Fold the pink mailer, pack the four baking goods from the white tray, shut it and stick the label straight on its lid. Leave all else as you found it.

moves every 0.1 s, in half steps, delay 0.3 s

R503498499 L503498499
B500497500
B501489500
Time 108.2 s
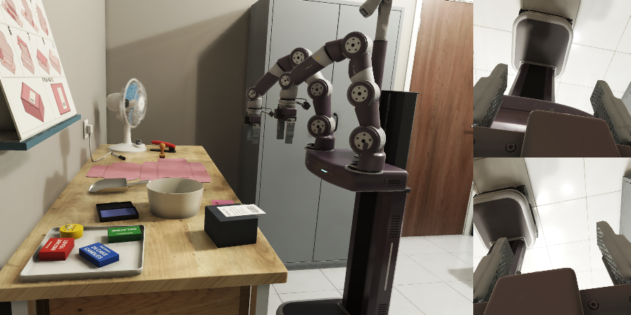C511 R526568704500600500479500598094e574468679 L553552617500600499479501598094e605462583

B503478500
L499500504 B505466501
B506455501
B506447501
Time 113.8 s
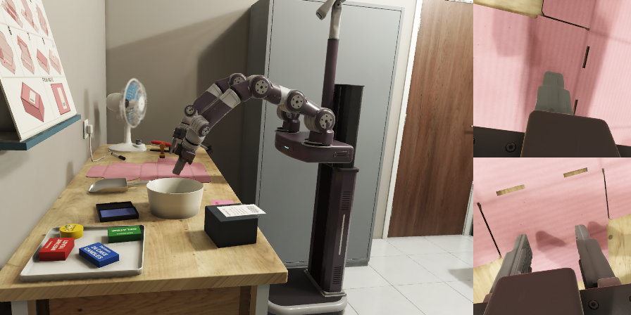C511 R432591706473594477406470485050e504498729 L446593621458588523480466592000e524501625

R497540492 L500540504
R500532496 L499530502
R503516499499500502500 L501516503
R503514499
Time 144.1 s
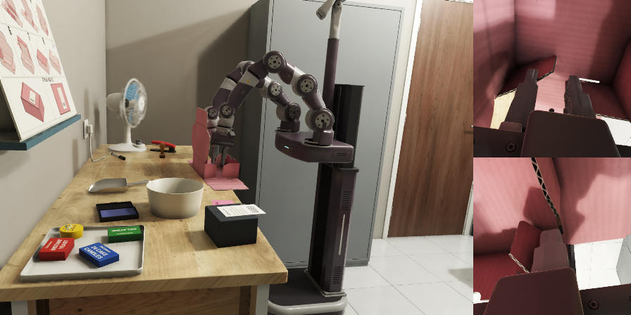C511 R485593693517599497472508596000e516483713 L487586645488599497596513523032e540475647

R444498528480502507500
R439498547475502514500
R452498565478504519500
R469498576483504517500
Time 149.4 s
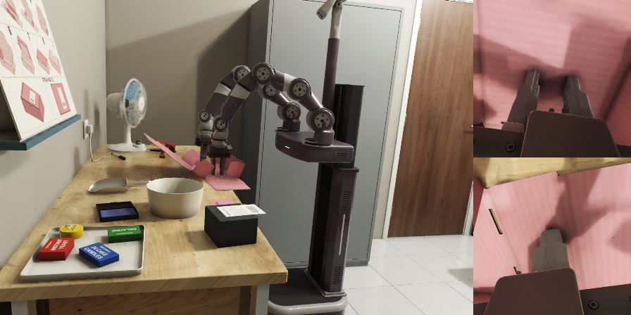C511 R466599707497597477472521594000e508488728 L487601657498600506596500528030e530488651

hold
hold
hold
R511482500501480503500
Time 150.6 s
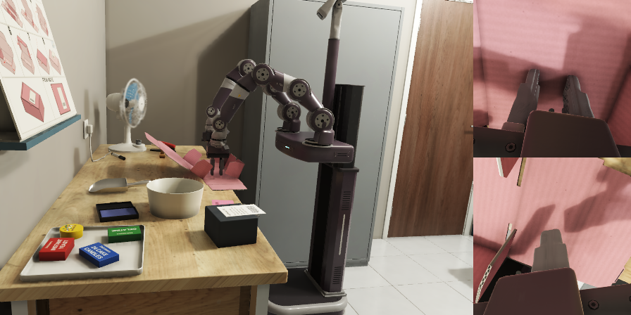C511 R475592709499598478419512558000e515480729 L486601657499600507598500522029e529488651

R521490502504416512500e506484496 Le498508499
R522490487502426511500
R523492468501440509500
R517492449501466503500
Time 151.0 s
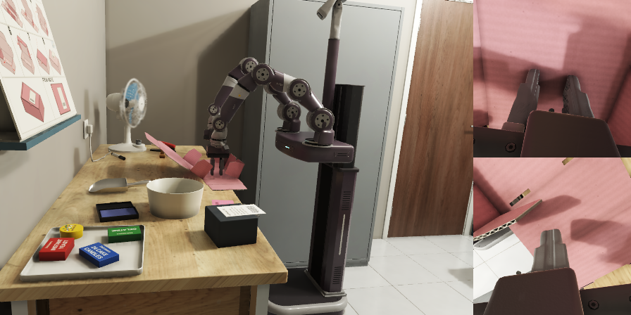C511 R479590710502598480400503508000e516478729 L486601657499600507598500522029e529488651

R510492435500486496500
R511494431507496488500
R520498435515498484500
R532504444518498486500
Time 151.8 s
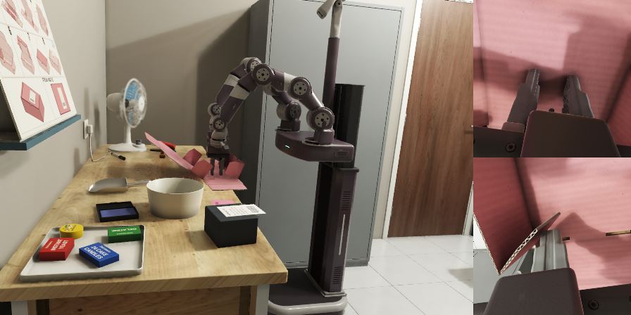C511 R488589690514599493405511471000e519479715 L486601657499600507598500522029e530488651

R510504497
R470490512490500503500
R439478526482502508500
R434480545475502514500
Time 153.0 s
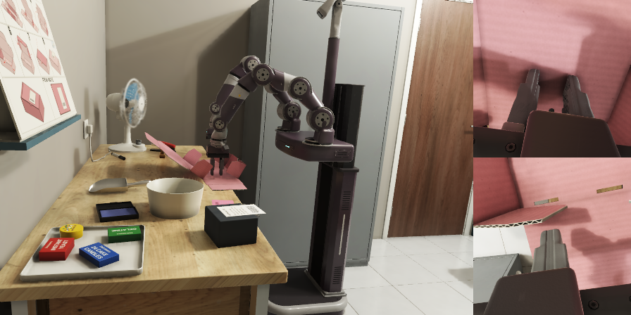C511 R482589706504598482404499472000e518476726 L486601657499600507598500522029e530489651

hold
R501500498
hold
hold
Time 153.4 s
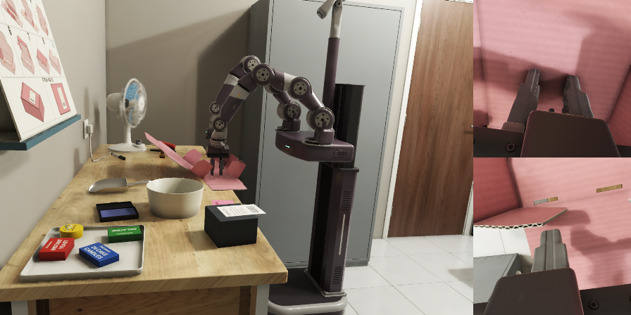C511 R482589705504598482404499472000e518476726 L486601657499600507598500522029e530489651

R499500497
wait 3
R470486489511500511540
R438472478523502519540
R416468468522502521540
R411478464517500517540
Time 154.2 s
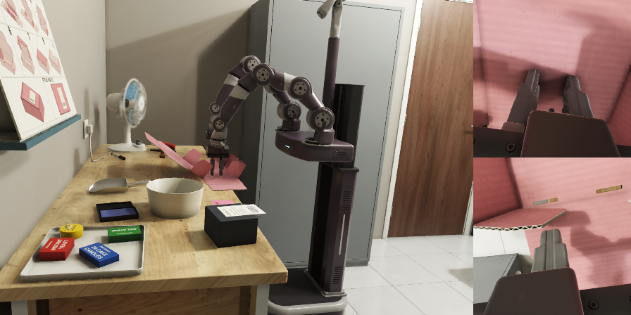C511 R480588705502599484404497472005e518476725 L486601657499600507598500522029e530489651

R414488456509500510540
R426496453503500503520
R462500449
R495502451
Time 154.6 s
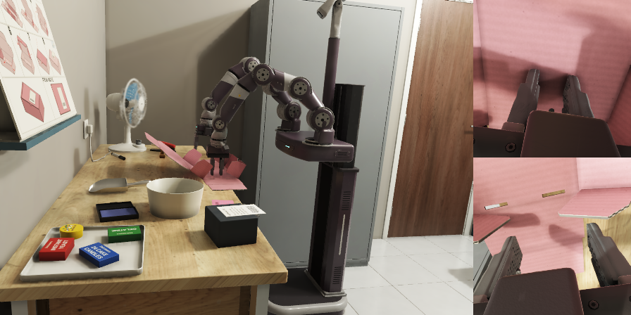C511 R464583699491600496405490472085e517478720 L486601657499600507598500522029e530489651

R514504469
R516506491
R522498504501500496500
R529486509504500491500
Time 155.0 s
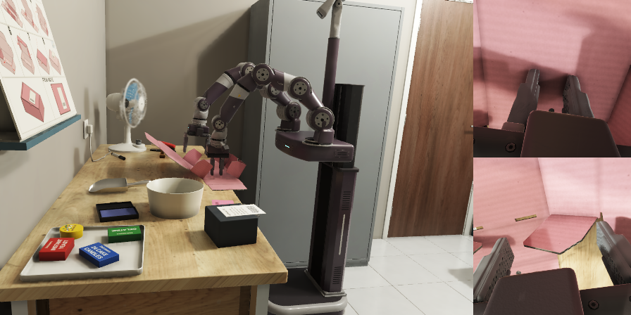C511 R458583689490599497405490472094e514485713 L486601657499600507598500522029e530488651

R542476514506500479500
R554474516510500469500
R561482519507500475500
R563496520504500484500
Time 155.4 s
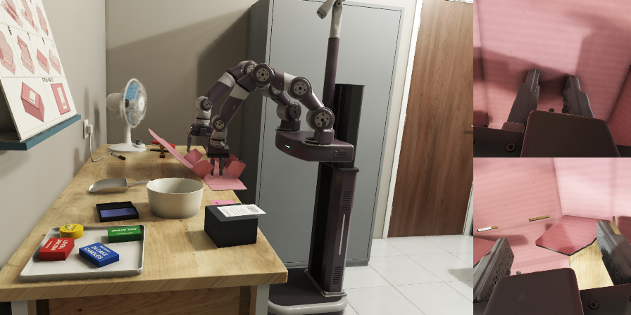C511 R464581690497600499404497472094e516483714 L486601657499600507598500522029e530489651

R550504515502500488500
R531506508504500491500
R514510503500500500500
R504514500496500511500
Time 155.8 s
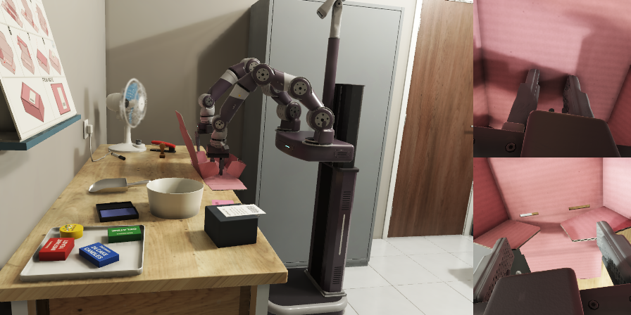C511 R476579694510599503405511472094e518479715 L486601657499600507598500522029e530489651

R501512498
R501508498499500504500
L500512500500502500500
hold
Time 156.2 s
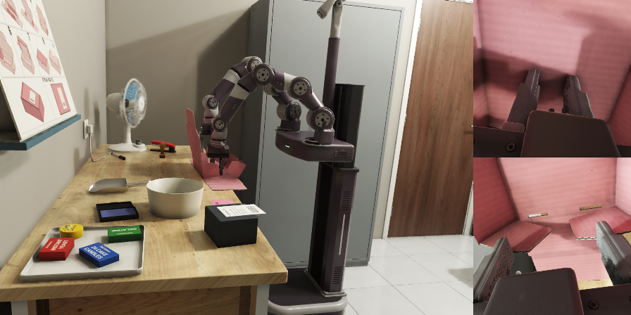C511 R478580694506600501404507472094e520477715 L486601657499600507598500522029e530489651

hold
R498512499501500498495
R496514499
R496514499501500498495
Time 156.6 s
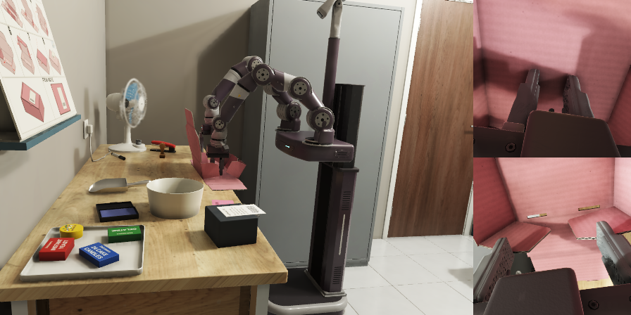C511 R478580694506600502404506472094e520477715 L486601657499600506598500521029e530489651

R494514498
R494514500501500498495
R494516500
R494516500499500497495
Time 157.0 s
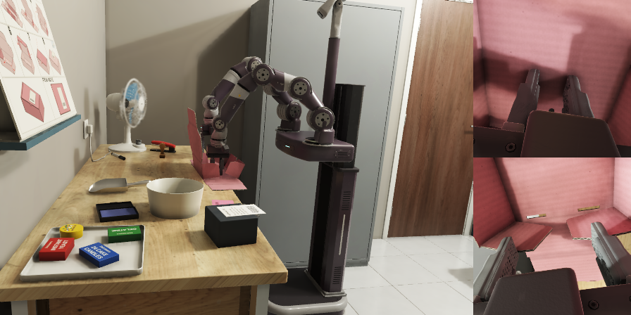C511 R477581694507600502404507472083e519478715 L486601657499600506598500521029e530489651

R494516498498500499500
R494516498500500500495
R494518498500500500500 L503504499500498500500
R494518500499500502495 L515466499500490500500
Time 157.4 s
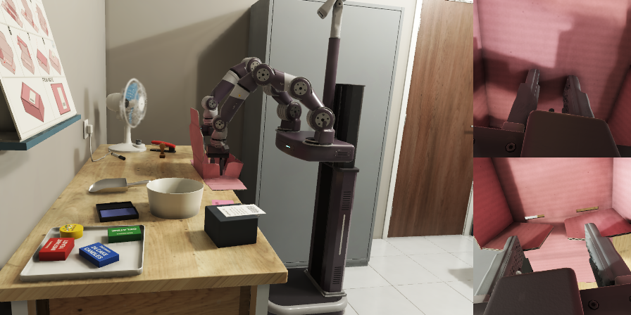C511 R477581694507600502404507472071e519479715 L486601657499600506598500521029e529489651

R494518500499500504500 L529418498498482499500
R498518499499500504495 L530384494498480499500
R500520500497500503500 L529384485501476498500
R502516501497500503495 L533416459505456498500
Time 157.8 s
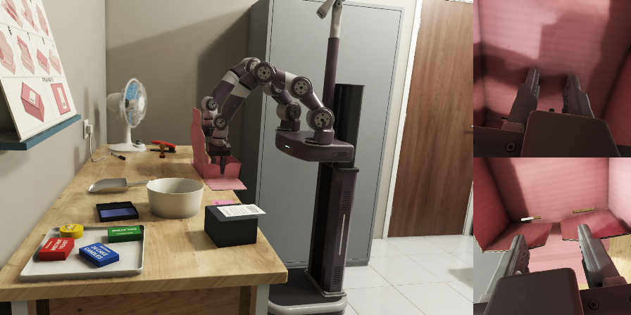C511 R475582694505600502404505472057e519479715 L488594657498600506596500528029e534482651

L539454431508434497500
L544482414510422497500
R504512501501500498500 L545494410510418497500
L545500410509418499500
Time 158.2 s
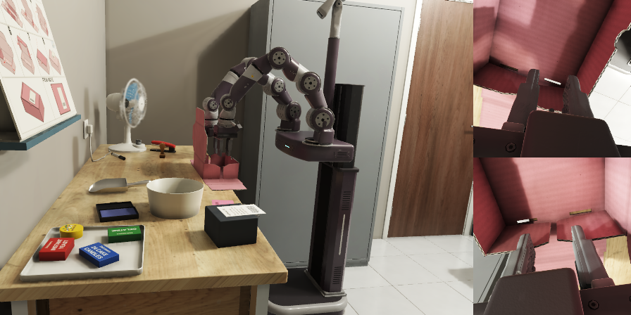C511 R475583693502600500404502472043e519479715 L495576649497600508583499555029e547470646

L543502416509422499500
L529500447507450498500
L512498479503480499500
L503498499498496499500
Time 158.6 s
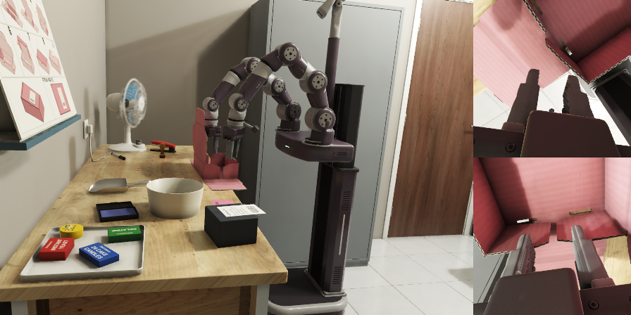C511 R475583693502600501404502472043e519479715 L503576631491599512541493591029e553467637

hold
hold
hold
hold
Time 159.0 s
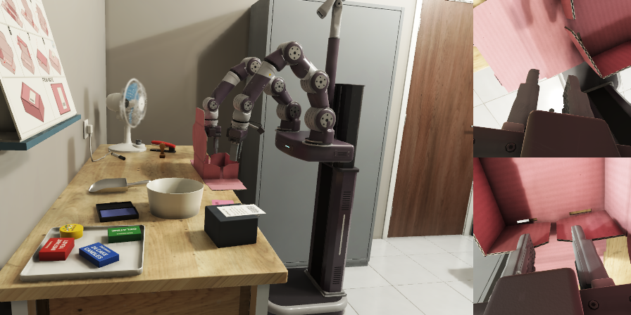C511 R475583693502600501404502472043e519479715 L505576628491599512532492594029e554467635

hold
hold
L499500502
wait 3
L521522472515482501540
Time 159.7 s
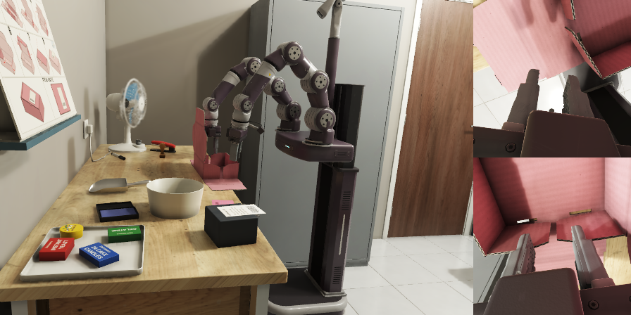C511 R475583693502600501404502472043e519479715 L504576628491599512532492594029e554467635

R504514501 L541546443526466504540
L549558427532456506530
R504514501 L547556426532456506500
L545556427532458506500
L541558426530460505500
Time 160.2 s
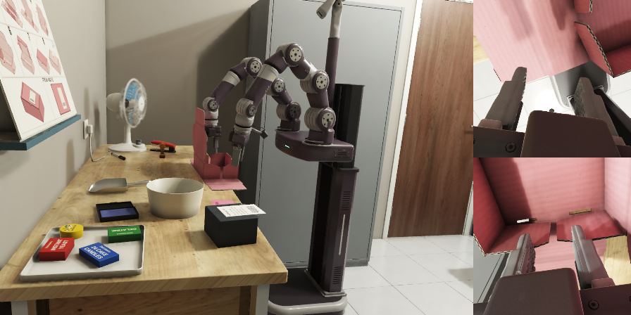C511 R475583693502600501404502472043e519479715 L509582620487597522518480596070e554471625

L534558423526462504500
L525560422525466503500
L514570441518474503500
L504578467510482502500
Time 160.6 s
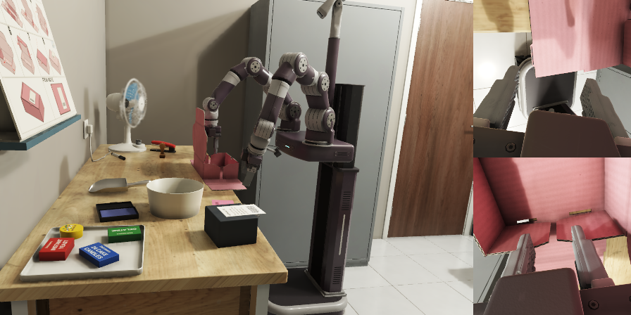C511 R475583693502600501404502472043e519479715 L518594605474588539491458590070e557484605

L489578502504490501500
L477568528
L474538539498500499500
L481502540
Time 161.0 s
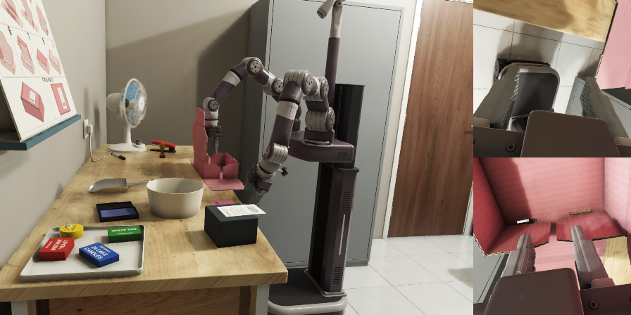C511 R475583693502600501404502472043e519479715 L521609594466583544477447581070e557500593

R503514503 L487460527
L492434514
L489424513500502496500
L484424515498504493500
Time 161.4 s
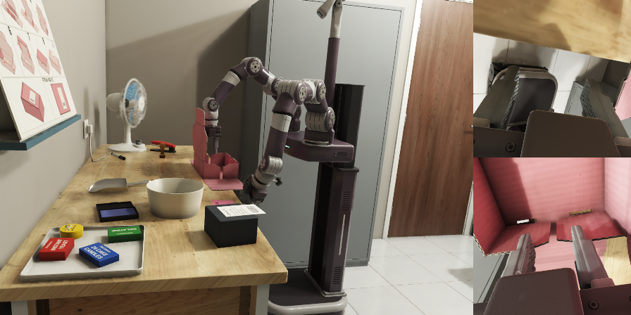C511 R475583693502600501404502472043e519479715 L516616600465583544476447581070e553503595

L481424521497504492500
L480428529493504491500
L482432536491504490500
L484434541488504491500
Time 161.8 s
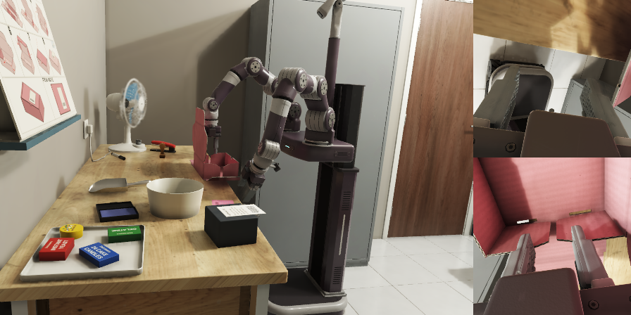C511 R475583693502600501404502472043e519479715 L514602603467584544476448582070e554491601

R502516501498500499497 L485438546486504491500
R502516501 L485442550484502492500
L483448556483502494500
R503512503498500499503 L484454560481502493500
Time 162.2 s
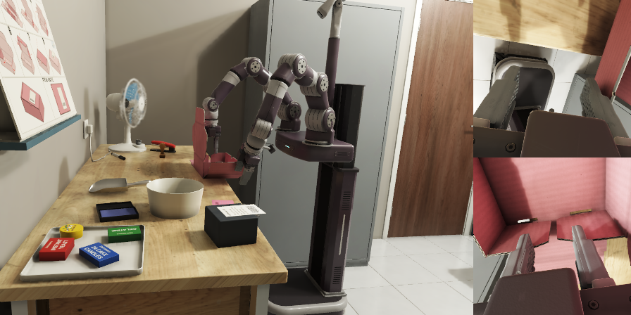C511 R475583693502600501404503472044e519479715 L510586610474589537475457586069e555475616

L483462562479500492500
L482468564479500492500
L481476568480502490500
L479486571483502489500
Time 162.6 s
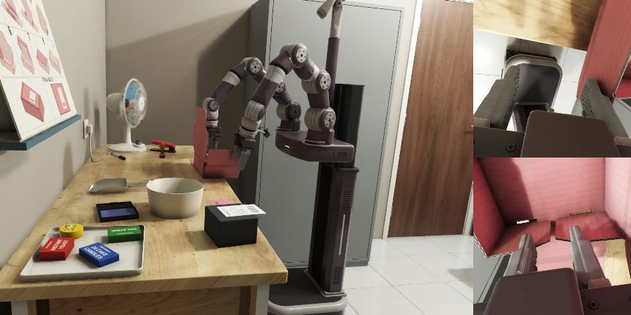C511 R475583693502600501404502472040e519479715 L507576621480595525473470592070e558466630

L479502571485500490500
L479518567488500493500
L481538557489500496500
L484554543489500496500
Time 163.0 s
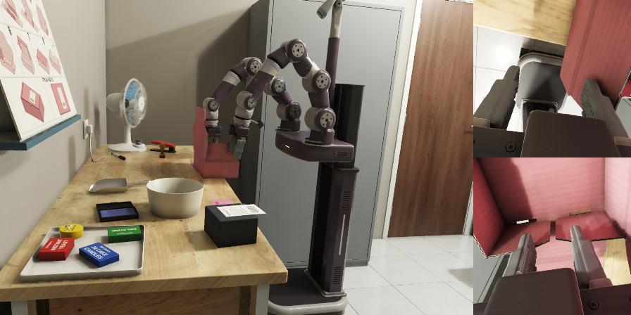C511 R475583693502600501404502472040e519479715 L504572633486598512473485595070e557464639

L490568522491498496500
R503514503501500498500 L495574502493498497500
L502576488494500498500
L505570482
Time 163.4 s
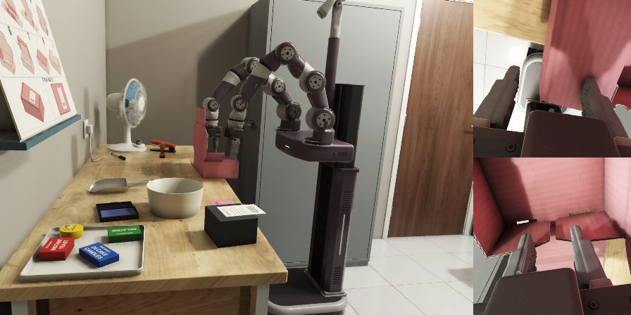C511 R475583693502600500404502472041e519479715 L500579645490600502472496596069e549468646

L507546488
L505518493
hold
hold
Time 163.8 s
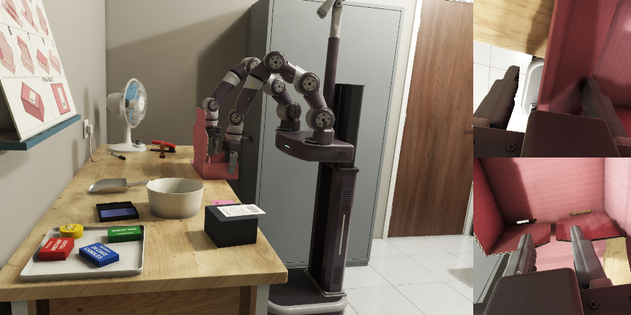C511 R475583693502600501404502472041e519479715 L499596643492600498472500596070e539478646

hold
L503500499500500500460
L503498497500500500460
L503498497498500499460
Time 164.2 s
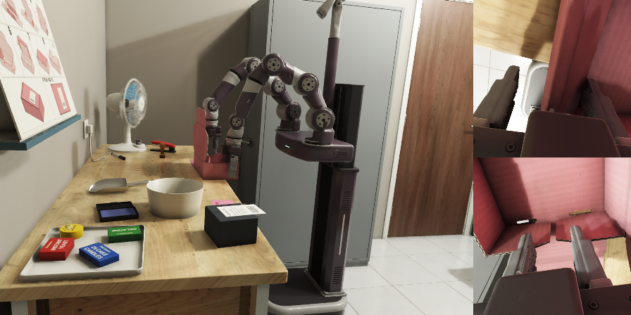C511 R475583693502600501404502472041e519479715 L500597643492600498472500596070e539478646

L503498497498500499460
L503500497500500500469
L503502497496500499500
L503504499487500495500
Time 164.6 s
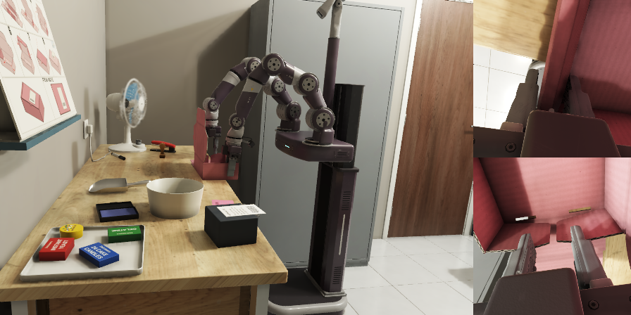C511 R475583693502600501404502472041e519479715 L500597643491600498472499596024e539478645

L503506499479500492500
L503508499474500490500
L501508498474500490500
L498508499479500492500
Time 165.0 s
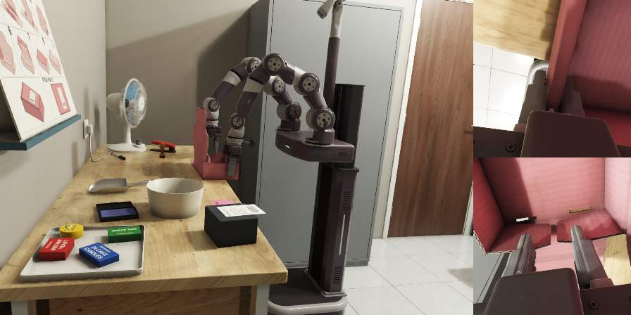C511 R475583693501600501404501472042e519479715 L501597642492600495472502596016e539478646

L497508501
hold
hold
R504510491499500497528
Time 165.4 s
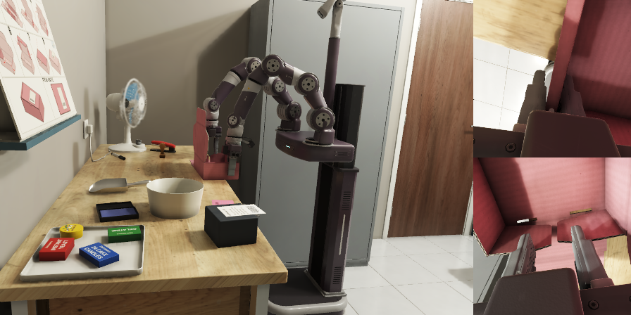C511 R475583693501600501404501472042e519479715 L501597641495599485472513595017e538479649

R506502483498502499500
R508482501496512499500 L496508500491504496500
R508464531491524495500 L498508495491512496500
R517476567485546488500 L498508495491514496500
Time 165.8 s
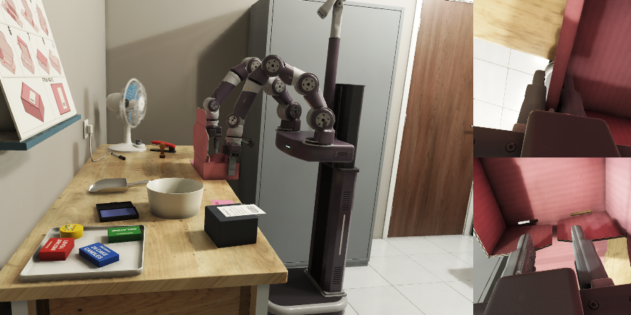C511 R476583692501600501404502472070e520479714 L500597642495599485471513595017e538479650

R526506583480558484500 L500508494491514496500
R520516559487544489500
R507506522
hold
